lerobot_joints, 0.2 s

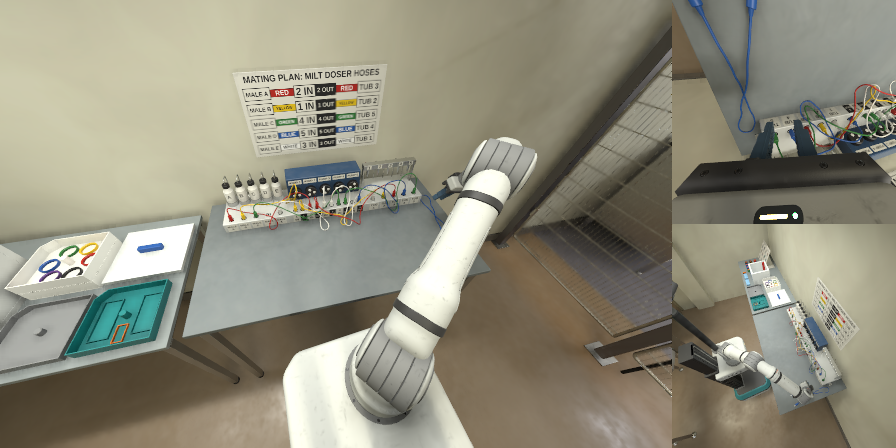R joints 54 51 70 34 61 -72, 551 -486 152, 42 26 -87, -6 97 25, 28. Torso joints 566. Base. Head -17 47. Camera 0 126 747, 65 -20 -73, -29 -96 0
{"j1.pos": 53.8, "j2.pos": 51.5, "j3.pos": 69.8, "j4.pos": 34.1, "j5.pos": 60.9, "j6.pos": -71.8, "grip.pos": 25, "t1.pos": 566.1, "forward.pos": 0.0, "left.pos": 0.0, "turn_left.pos": 0.0, "pan.pos": -17.1, "tilt.pos": 47.0}

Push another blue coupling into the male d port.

{"j1.pos": 52.1, "j2.pos": 55.3, "j3.pos": 60.4, "j4.pos": 16.7, "j5.pos": 74.1, "j6.pos": -57.9, "grip.pos": 25, "t1.pos": 566.1, "forward.pos": -0.1, "left.pos": 0.0, "turn_left.pos": 0.0, "pan.pos": -17.1, "tilt.pos": 46.8}
